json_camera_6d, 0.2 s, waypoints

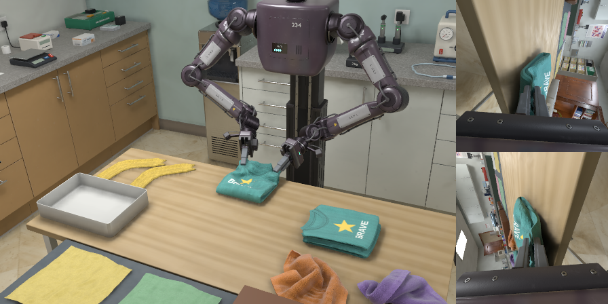R 60 45 1894, -13 78 -61, 13 63 77, 7. L 182 69 1833, -64 67 -37, -31 -67 -67, 5. Base. Camera 985, -5 -88 -47
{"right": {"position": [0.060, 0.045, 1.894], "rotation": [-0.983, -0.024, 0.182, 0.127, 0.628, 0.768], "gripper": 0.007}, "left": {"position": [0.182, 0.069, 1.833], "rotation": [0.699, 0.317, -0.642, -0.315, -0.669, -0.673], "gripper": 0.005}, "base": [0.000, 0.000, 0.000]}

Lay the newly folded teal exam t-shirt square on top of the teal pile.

{"right": {"position": [0.058, 0.031, 1.885], "rotation": [-0.984, -0.011, 0.180, 0.139, 0.588, 0.797], "gripper": 0.005}, "left": {"position": [0.181, 0.056, 1.824], "rotation": [0.700, 0.332, -0.632, -0.338, -0.626, -0.702], "gripper": 0.004}, "base": [0.000, 0.000, 0.000]}
